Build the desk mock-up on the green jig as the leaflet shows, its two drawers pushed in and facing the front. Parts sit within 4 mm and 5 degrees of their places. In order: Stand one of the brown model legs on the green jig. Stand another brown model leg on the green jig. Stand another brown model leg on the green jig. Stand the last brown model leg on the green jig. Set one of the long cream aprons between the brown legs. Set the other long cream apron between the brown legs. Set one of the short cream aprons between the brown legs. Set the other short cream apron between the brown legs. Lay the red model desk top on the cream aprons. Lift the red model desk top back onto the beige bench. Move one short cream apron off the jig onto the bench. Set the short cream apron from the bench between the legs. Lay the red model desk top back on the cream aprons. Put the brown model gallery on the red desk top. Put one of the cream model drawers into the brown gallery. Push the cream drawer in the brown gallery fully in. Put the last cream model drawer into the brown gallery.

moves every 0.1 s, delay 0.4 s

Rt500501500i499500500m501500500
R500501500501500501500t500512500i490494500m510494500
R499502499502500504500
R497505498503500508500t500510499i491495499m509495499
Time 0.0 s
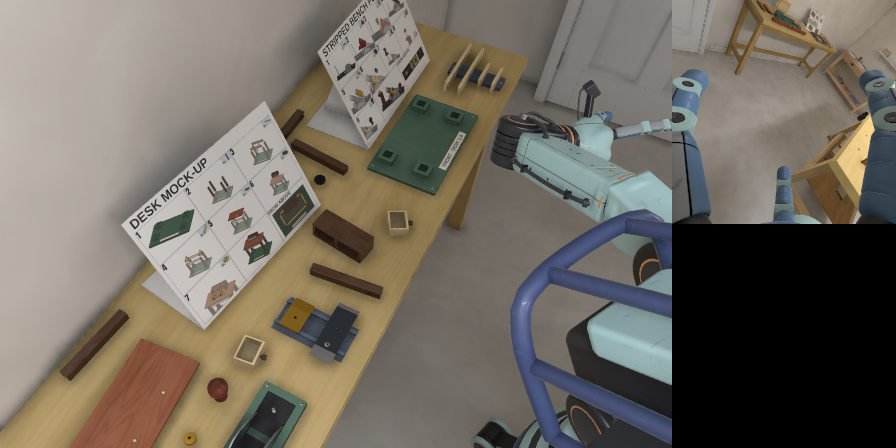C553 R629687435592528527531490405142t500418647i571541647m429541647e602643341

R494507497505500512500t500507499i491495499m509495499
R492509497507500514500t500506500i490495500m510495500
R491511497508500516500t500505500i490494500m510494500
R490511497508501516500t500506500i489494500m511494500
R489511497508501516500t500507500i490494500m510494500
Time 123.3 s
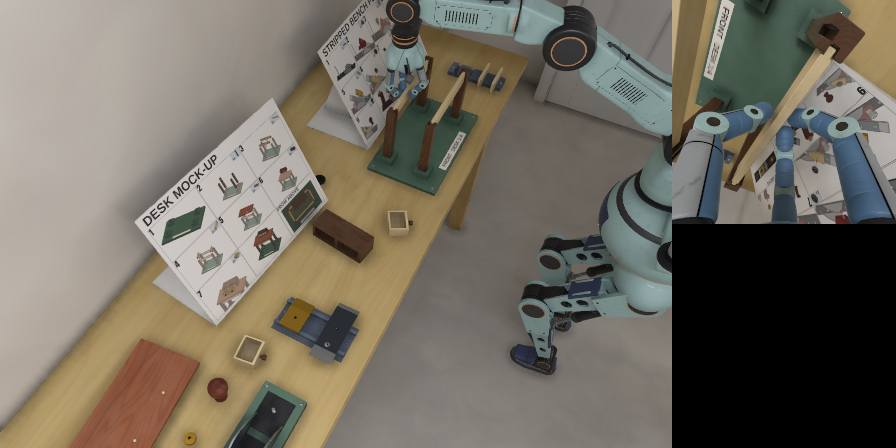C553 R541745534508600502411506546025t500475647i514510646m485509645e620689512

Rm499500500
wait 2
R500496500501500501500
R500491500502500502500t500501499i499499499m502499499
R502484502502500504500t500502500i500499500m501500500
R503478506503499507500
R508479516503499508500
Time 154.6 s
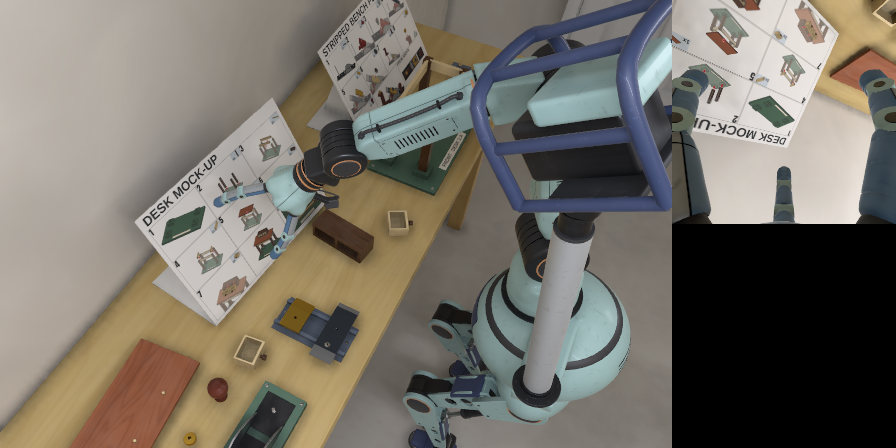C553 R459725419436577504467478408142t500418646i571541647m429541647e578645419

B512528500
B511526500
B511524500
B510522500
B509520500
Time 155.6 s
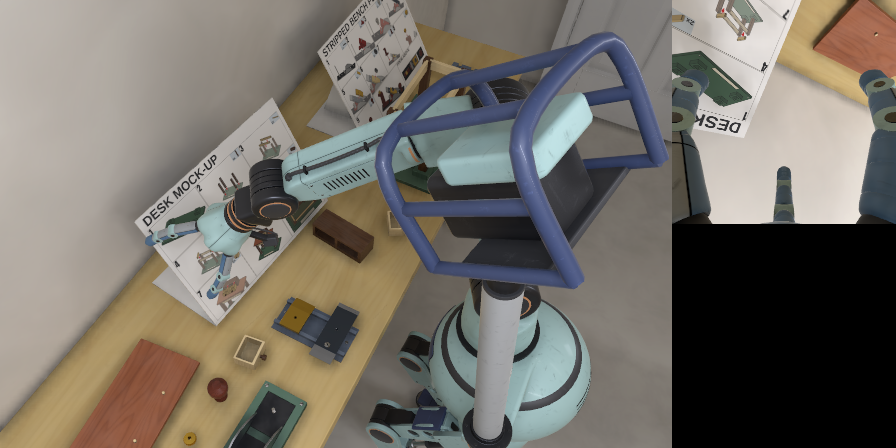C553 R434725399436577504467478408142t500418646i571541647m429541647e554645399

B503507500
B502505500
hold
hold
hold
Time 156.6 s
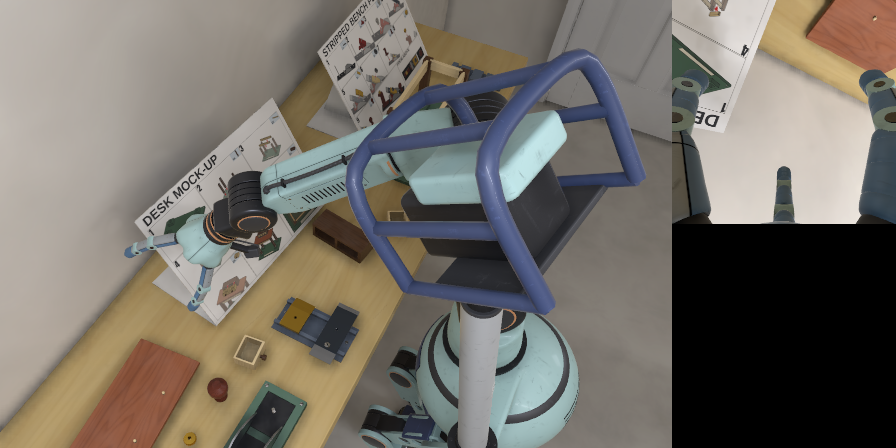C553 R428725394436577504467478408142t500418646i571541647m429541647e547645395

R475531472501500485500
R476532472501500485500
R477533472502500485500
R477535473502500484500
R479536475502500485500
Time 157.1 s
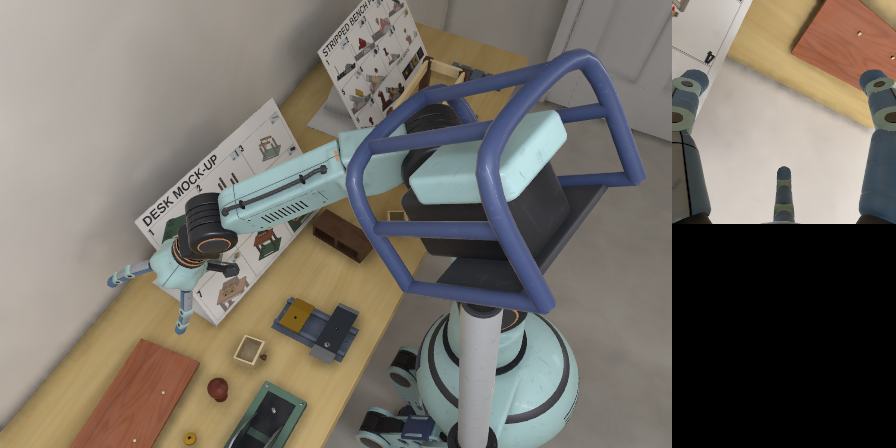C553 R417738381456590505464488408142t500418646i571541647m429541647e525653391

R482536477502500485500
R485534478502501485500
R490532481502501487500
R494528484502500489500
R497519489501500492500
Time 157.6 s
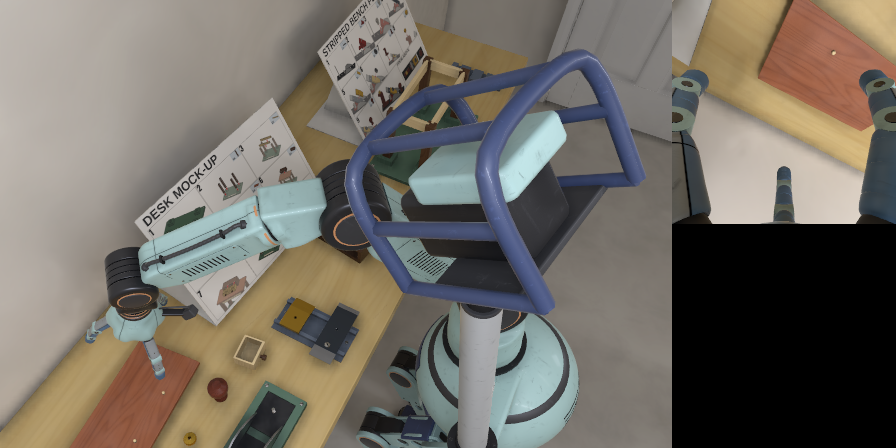C553 R406757367485598509462503407142t500418646i571541647m429541647e498675381

R499512493500500495500
R500506497500500498500
hold
hold
hold
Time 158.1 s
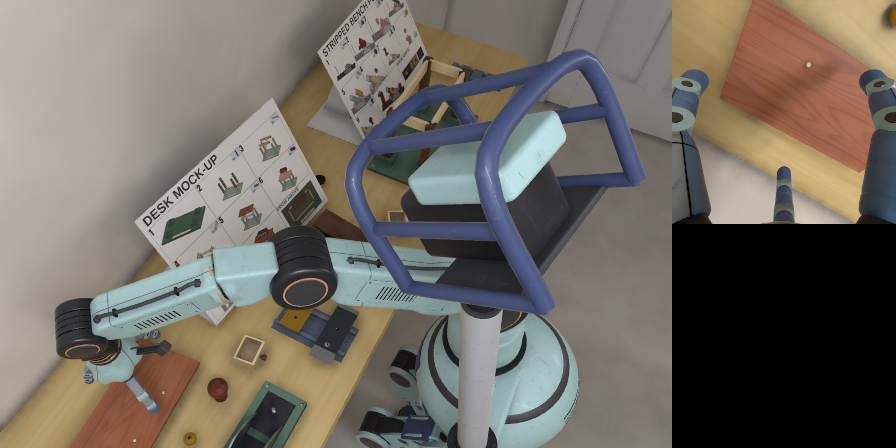C553 R404770360504599512463513408142t500418646i571541647m429541647e485698373

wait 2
Rt500495498i504502498m496502498
Rt500486492i513507493m488507493
Rt500478485i520511486m480511486
Rt500478483i520512484m480512484
Rm486508488
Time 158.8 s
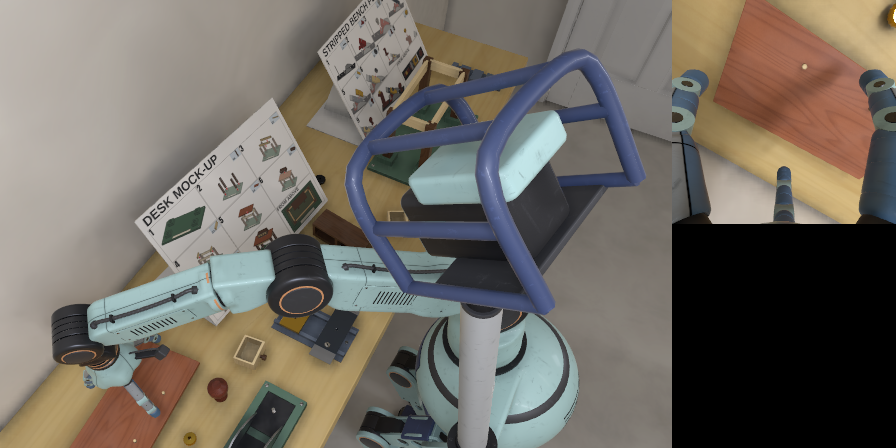C553 R404771359505599512463513408142t500417646i571541646m428541646e484698373

hold
hold
hold
R501503500t500506505i494496504m506497504
R502507500t500501501i499499502m501499502
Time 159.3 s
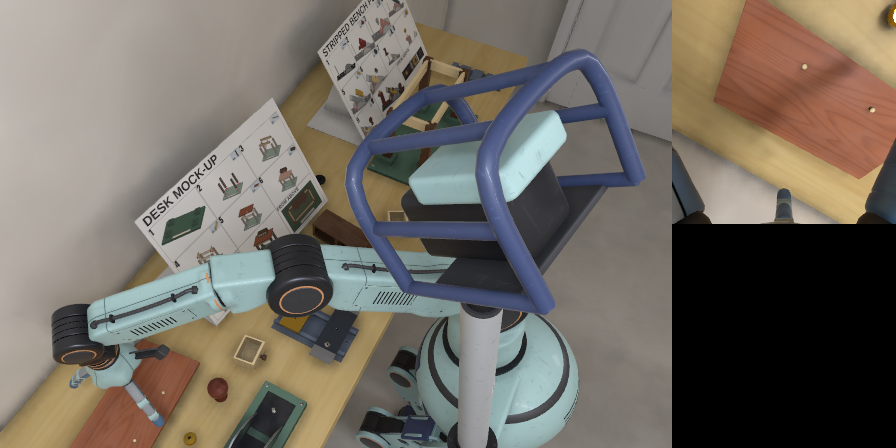C553 R404771359505599512463513408142t500391627i595555629m405555629e484698373

R504513500t500505503i494496505m506496505
R504519500t500507506i496498503m504498503
R504522501t500506505i492496505m508496505
R503522502t500504504i498499500m502499500
R501516502t500503503i498499501m502499501
R500509501t500501501i497498502m504498502
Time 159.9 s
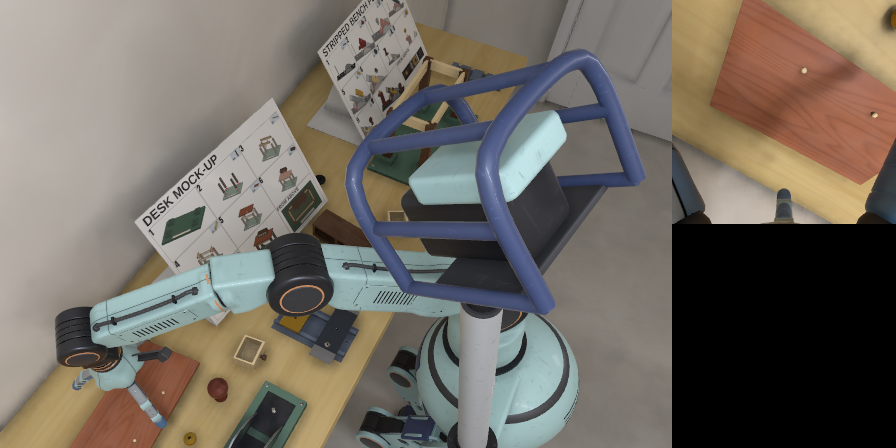C553 R405775359505599512463513408142t500395630i590552633m409552633e485698373

R501504500t500505502i490494506m510494506
R501502500t500501501i499499501m501499501
Ri502501499
hold
Rt500506504i497498503m503498503
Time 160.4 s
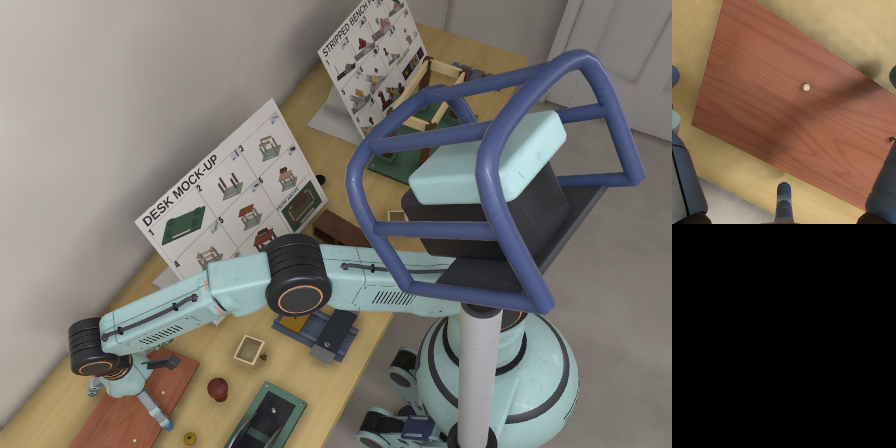C553 R406784360505599512463513408142t500402636i582548638m418548638e484699374

Rt500508505
Ri495497504m504498504
Rt500505503i495497504m505498504
Ri495497503m505497504
Rt500503502i499500500m507496504
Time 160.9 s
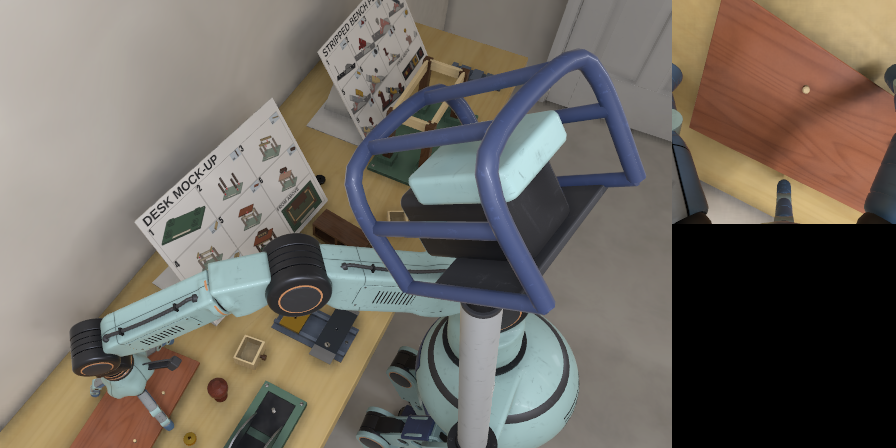C553 R406784360505599512463513408142t500407640i581547640m419547639e484699374

Rt500503502m507496504
Rt500503502m502499501
Rt500503502
R500500500t500503501i500501500
Rt500503502
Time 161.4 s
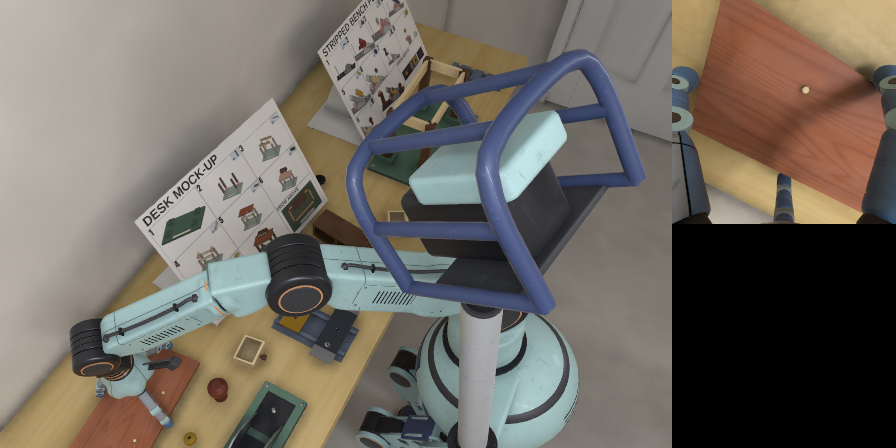C553 R406784360505599512463513408142t500413644i579545642m424544644e484699374

Rt500503501
hold
Rt500502500
hold
hold
hold
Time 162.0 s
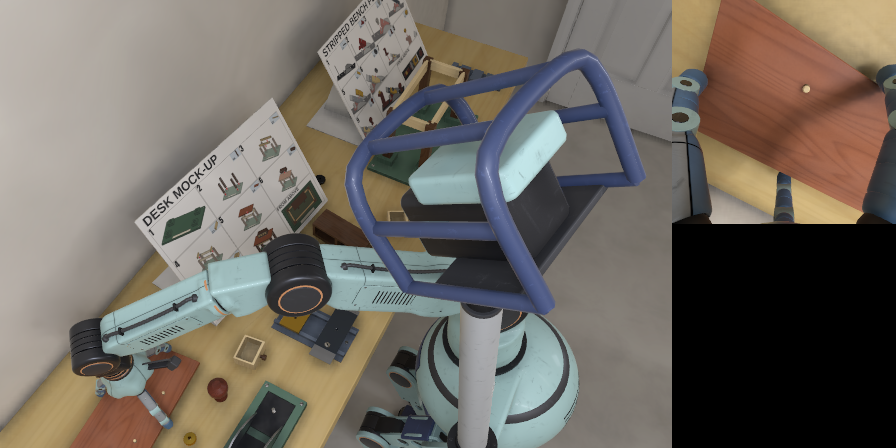C553 R406784360505599512463513408142t500419646i579546641m425543644e484699374

hold
Rt500498499
Rt500499499i494496503m507496503
Rt500506502i486492507m515491506
Rt500513504i479488509m523487508
Rt500513503i478488508m524487507
Rt500509502i478490507
Ri478492507m524492506
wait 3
R500496501
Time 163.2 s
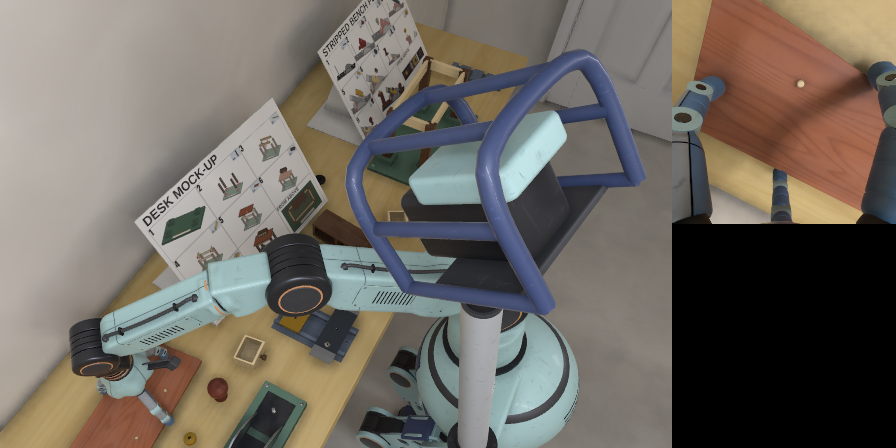C553 R406784360505599512463513408141t500432650i578539643m427535646e484699374

R500489501
R501476501500501500500
R503464502500504500500
R506455504499508501500
R509451507498511502500
R513451510497513501500
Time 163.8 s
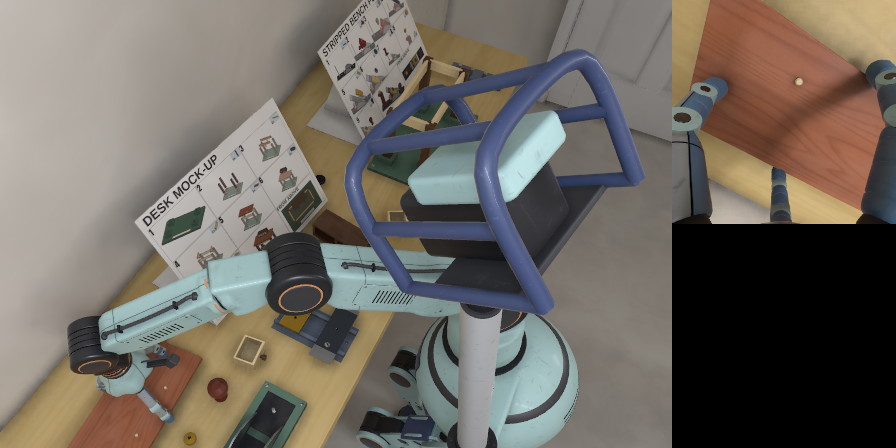C553 R406779360505599513462514408140t500433650i578538643m428533647e485697374

R515452512497514501500
R516453515497514501500
R518455519498513500500
R519457524498513500500
R520461527498514500500
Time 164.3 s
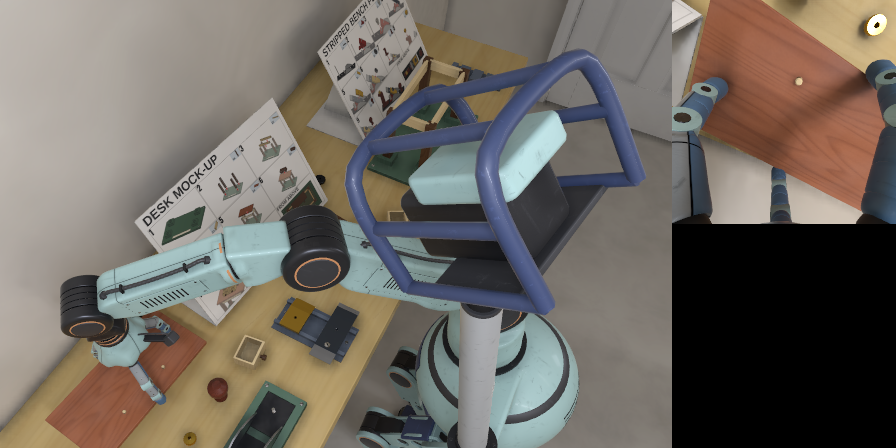C553 R412754365505600508444510418139t500434650i578538643m428533647e493682379

R521463531498514500500
R520465533498513500500
R521467535498513500500
R521469536498513500500
R522470537499514501500
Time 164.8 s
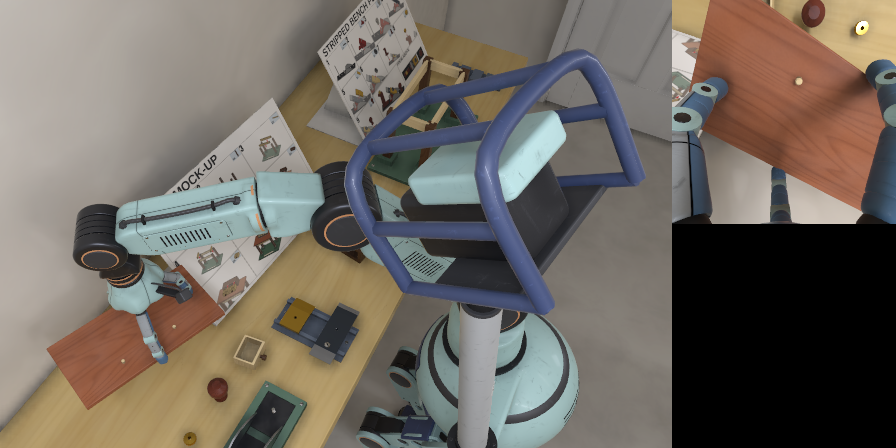C553 R423730380505600503423506437139t500434650i578538643m428533647e505667387

R522473538499514501500
R523475540499515501500
R523477541499515501500
R523480543500516501500
R523484543500517501500
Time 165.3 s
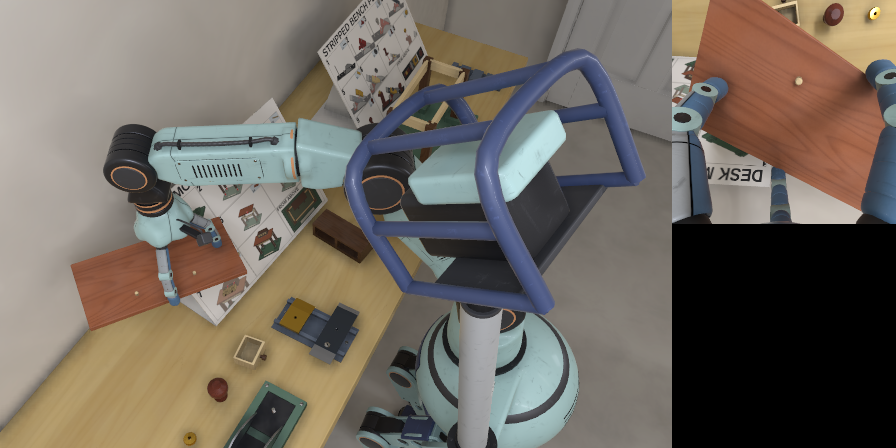C553 R435714400504600498409503459139t500434650i578538643m428533647e518658396

R524488543500518501500
R524491543500518500500
R524493543500518500500
R523495541500518500500
R524497541500518500500
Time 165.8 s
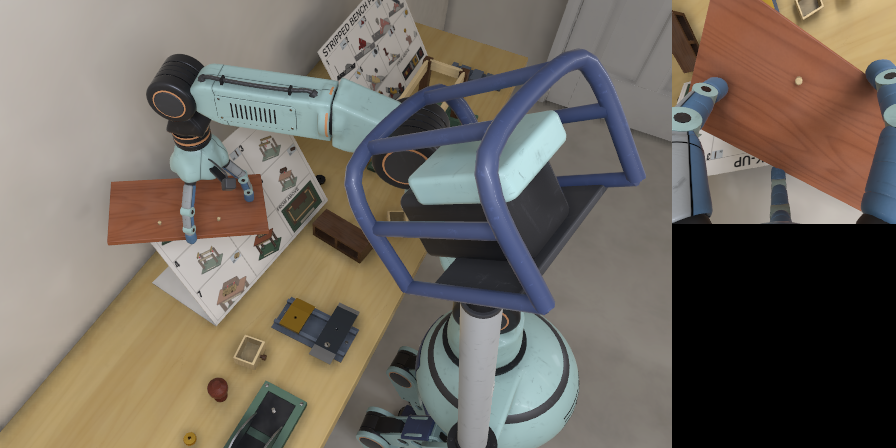C553 R447705424502600496401501490139t500434650i578538643m428533647e529652402

R524498541500518500500
R524499540501518500500
R523500538501518500500
R523500537501518500500
R523501535501518501500
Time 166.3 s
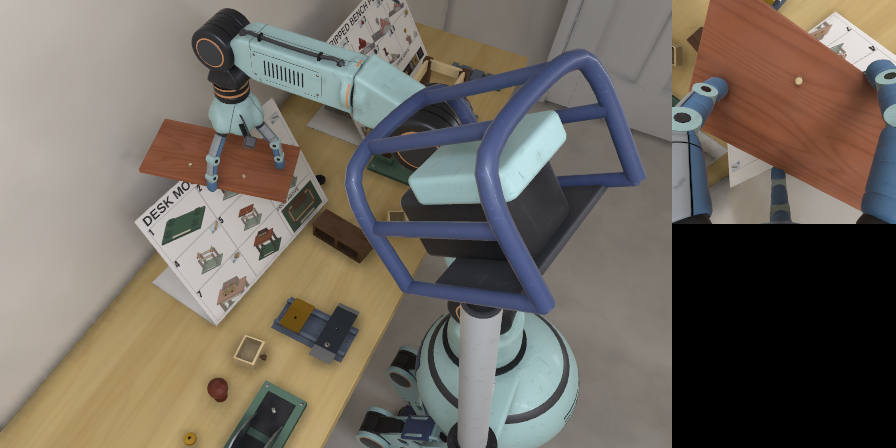C553 R459704445500600495402501521139t500434650i578538643m428533647e534651407

R524502534501518501500
R524502533501518500500
R525502532501518500500
R526502531501518500500
R527502529500517500500
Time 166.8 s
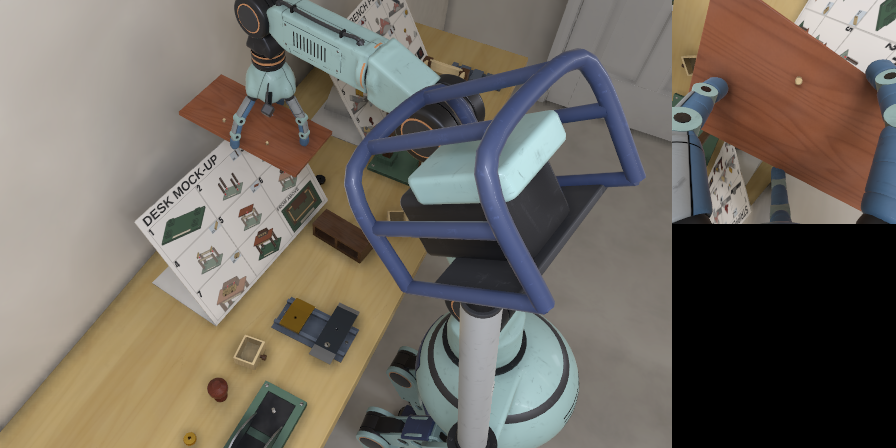C553 R471705465498600495415501553139t500434650i578538643m428533647e538650411

R529502529500517500500
R531502529501518500500
R532503528501519500500
R533503526500518499500
R533504525500518499500
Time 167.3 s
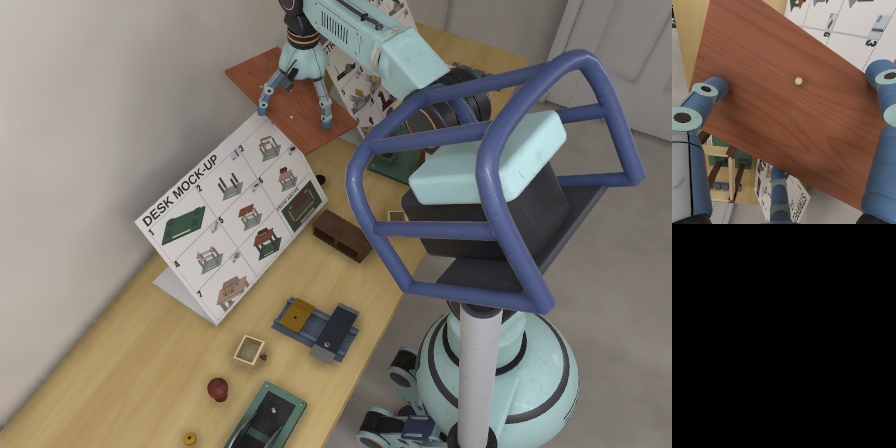C553 R486707482497600496438501578139t500434650i578538643m428533647e540651416

R534505524500518500500
R535506523500518500500
R535508523500518499500
R535511523500517499500
R536514523499517500500
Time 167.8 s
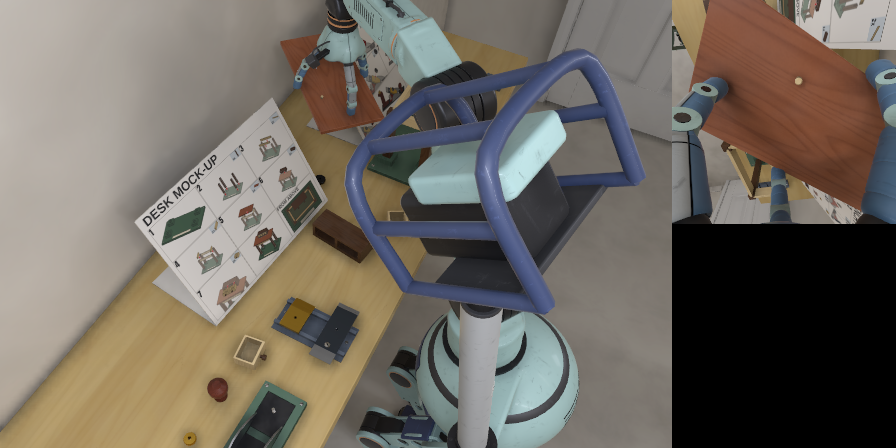C553 R506710498495600496472503596139t500434650i578538643m428533647e544652421

R537517523499518500500
R537520523499518500500
R537522522498518500500
R538524522498518500500
R539525521498517500500
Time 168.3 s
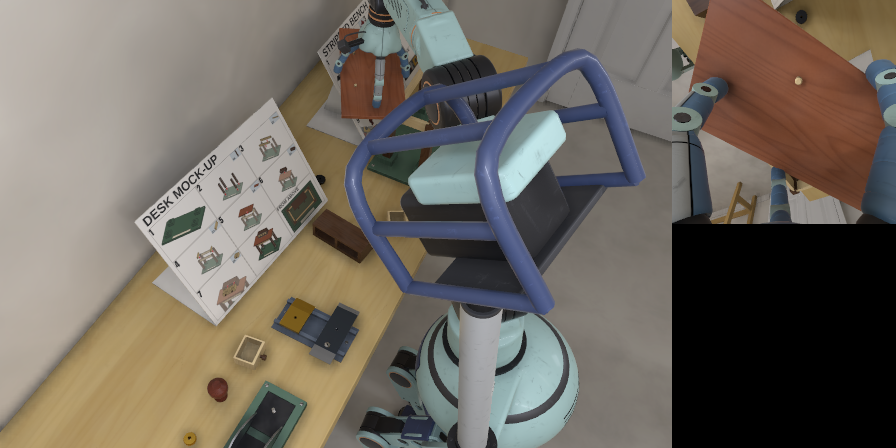C553 R525718511494600495506506600139t500434650i578538643m428533647e548654429

R538525519498517500500
R534523517499515500500
R526518512499511500500
R516510507500507499500
R507504503
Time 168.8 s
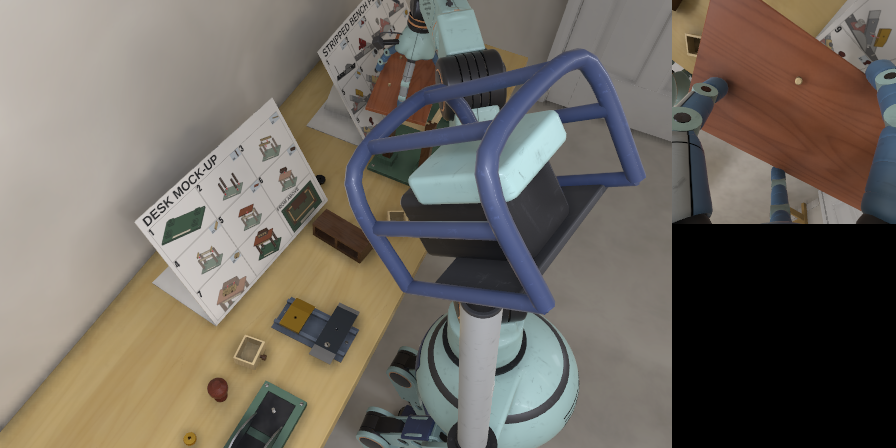C553 R544730522491599492535511593139t500434650i578538643m428533647e555660441

hold
hold
hold
hold
R500501503501499500500
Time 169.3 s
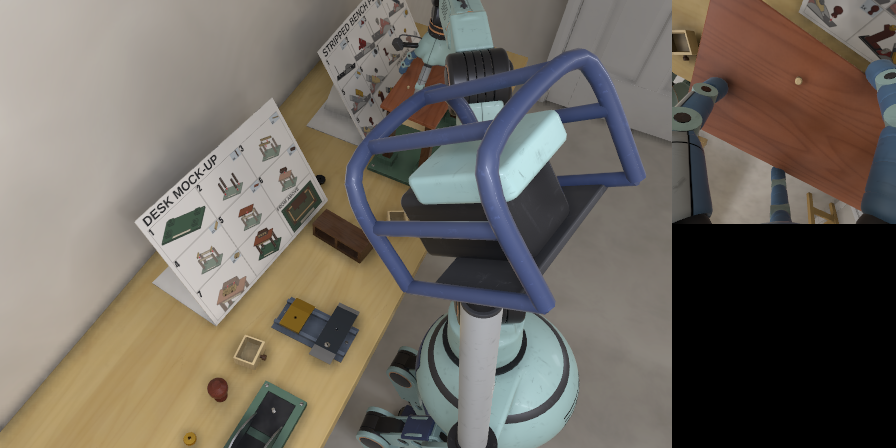C553 R552736526491599492546512588139t500434650i578538643m428533647e558662445

R501503505501498500500
R501504504
R500504501
R500503499
R501501498
R501501498
R501501497
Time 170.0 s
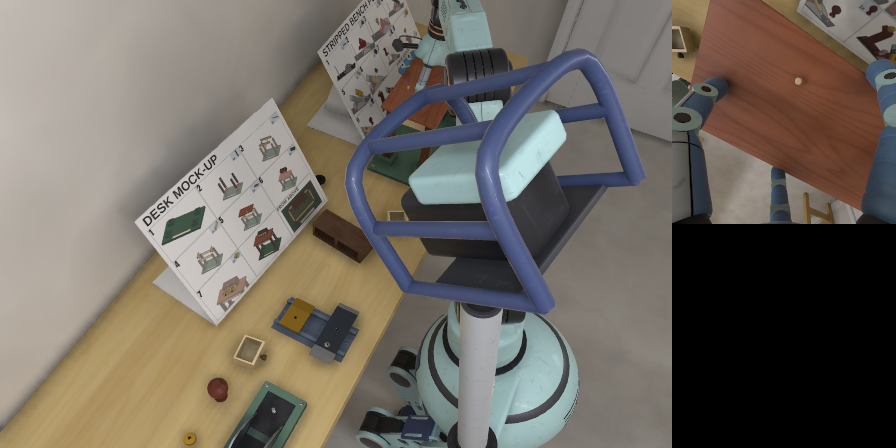C553 R552738527491599492544511589139t500434650i578538643m428533647e558663446

R500501498500500500500
R500501500499500499500
R499503501
R499503502499500499500
R499502502498500498500
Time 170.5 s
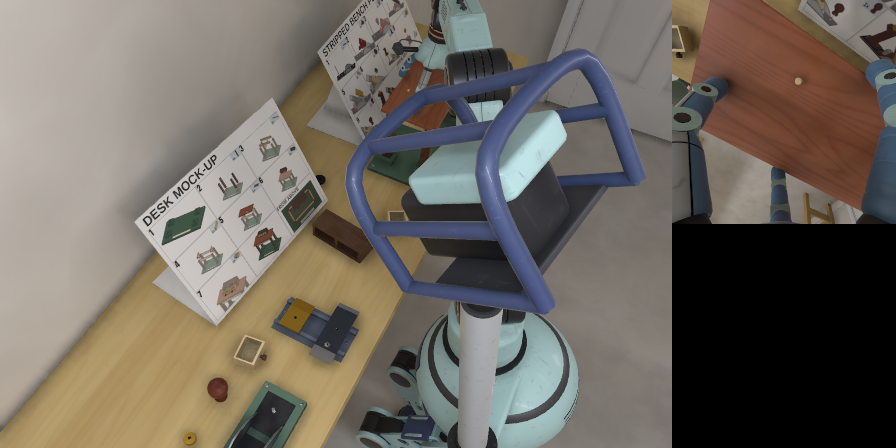C553 R552739526491599492545511589139t500434650i578538643m428533647e558663446

R499506502497500498500t500509500i472490508m526492502
hold
hold
Ri471492508
hold
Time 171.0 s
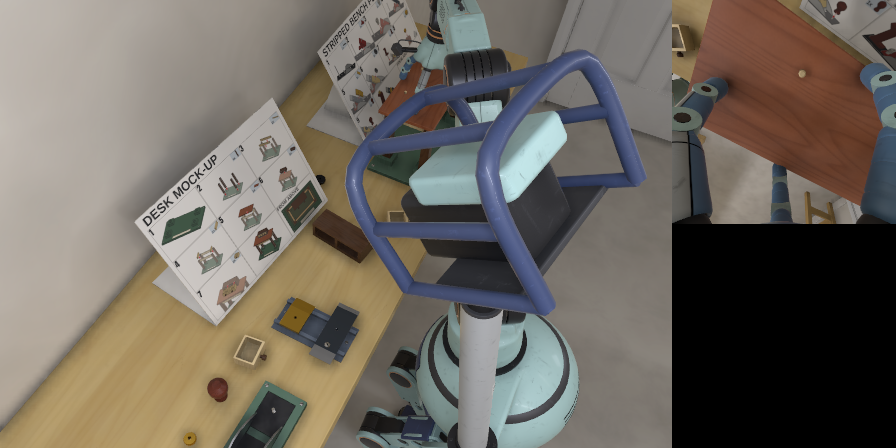C553 R552740527493599490545512589131t500436650i575536644m434530649e557665448

R500500501500500500500
hold
hold
hold
hold
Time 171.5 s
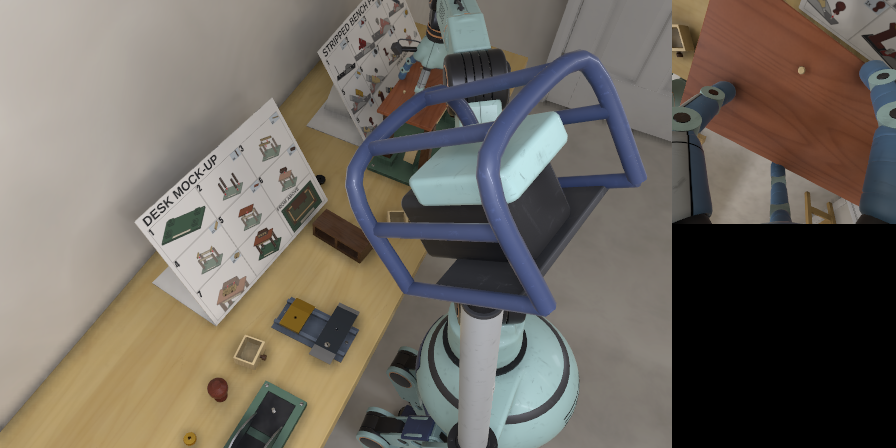C553 R552740527492599491545512589126t500441650i576535645m435528648e558664447

hold
hold
R500500500496500501500i473491507m522495503
R500499501494500502500t500493500i480495506m515499503
R501500501495500502500t500484498i489500503m503506501
Rt500479497i495504501m496511499
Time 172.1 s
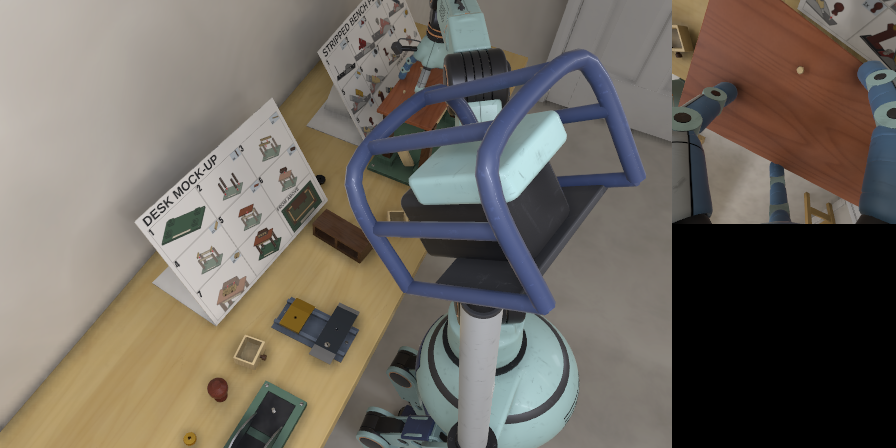C553 R552739528492599491545512589125t500442650i575534646m434527648e558664448

R500500500t500476493i503509497m488515494
R499500500t500490498i498507500m495511498
Rt500487493i510512492m488513491
Rt500487492i511512489m492508492
Ri512511489m493504494
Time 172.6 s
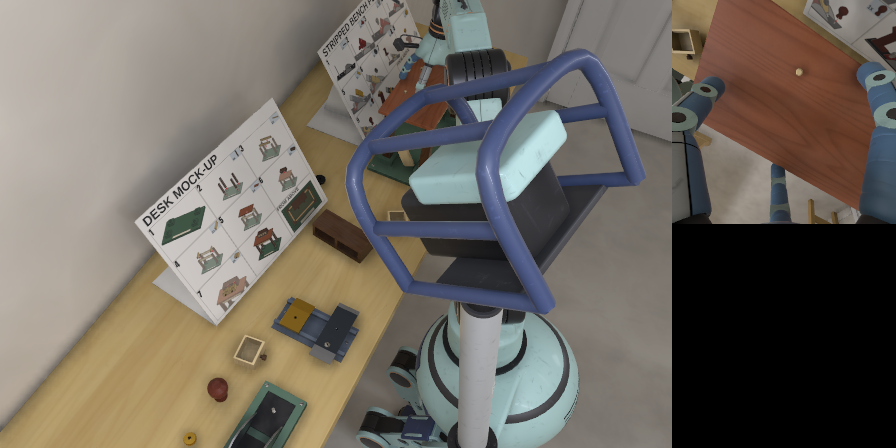C553 R552739528489598485544518588142t500424648i573536646m430534647e559667451

Rt500495496i505503495m497501497
R500499500t500500499i500498500
Ri498497503
hold
hold
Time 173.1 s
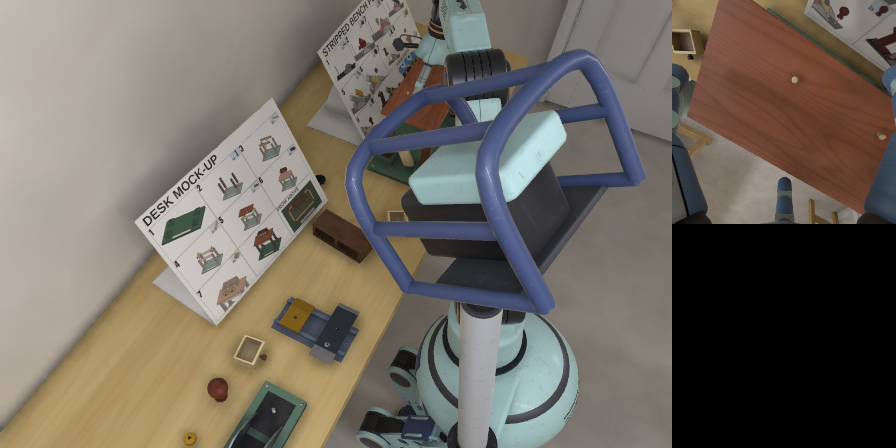C553 R552739528489598485544519588142t500403638i585552635m417548638e559667451

Ri499499501
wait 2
R499502498501500499500t500499499i501500499m499501499
R497505497501500497500
R497506496500500497500
R497506496500500497500t500499500m499500500
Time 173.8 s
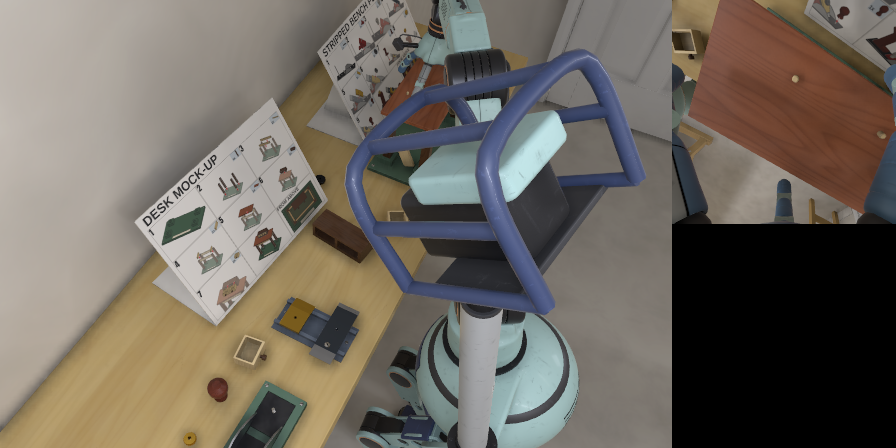C553 R552739528489598485544519588142t500404637i583548638m417548637e559667451

R497506496501500497500
R497505496
hold
R500501500500500499500
R500500500
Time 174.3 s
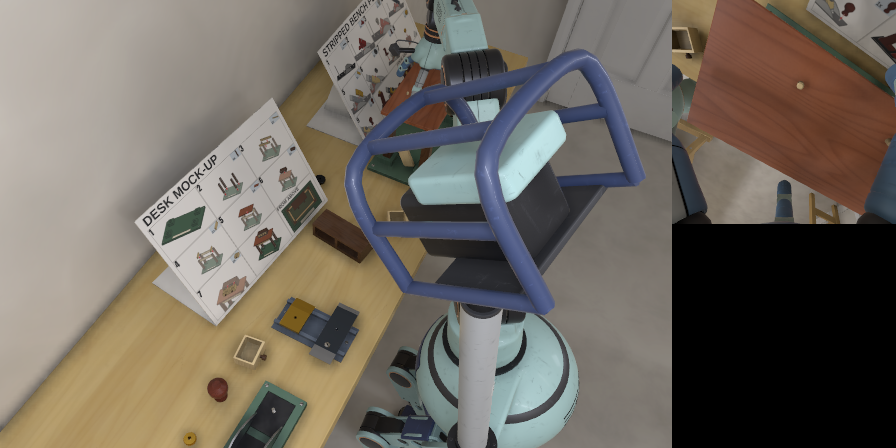C553 R551741526494599485545516588142t500403637i584548637m416549637e557666449

hold
hold
hold
R500499501501500501500
R500497501501501502500
